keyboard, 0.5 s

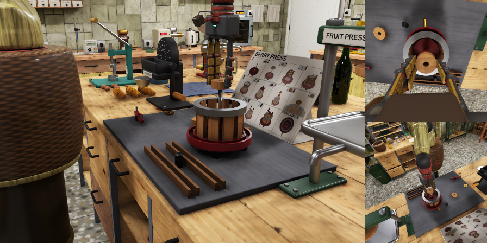R 110 180 955, 0 100 0, 56 0 -83, 51. Base. Camera 1234, 0 31 95, 100 0 0

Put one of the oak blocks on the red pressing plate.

> f52 x9
